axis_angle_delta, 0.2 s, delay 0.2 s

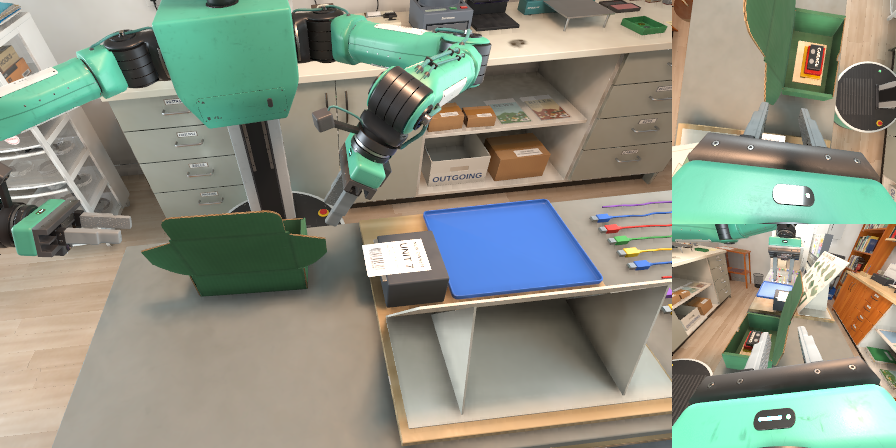R 661 -194 221, 9 97 -22, 95 -2 31, 41. L 678 154 205, 1 -51 -86, -99 13 -9, 45. Base. Camera 1164 91 659, -70 9 -71, 18 98 -5

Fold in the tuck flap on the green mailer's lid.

right position: 2.9 3.2 1.3; rotation: 0.44 0.88 -0.16 33.2
left position: 0.0 0.0 0.0; rotation: 0.76 -0.41 0.50 0.2
base: 0.0 0.0 0.0
